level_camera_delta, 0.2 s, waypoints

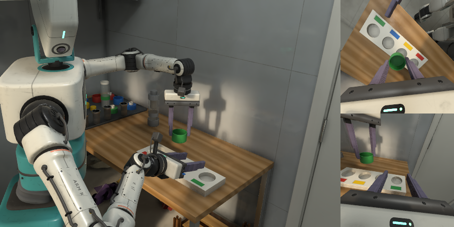R 96 567 960, 66 31 69, 72 0 -69, 68. L 56 550 1141, -1 100 0, -100 -1 -6, 58. Camera 1547, 1 38 92, 100 -4 0

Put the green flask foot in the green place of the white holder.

R500500500500500500500 L537506461499502499489
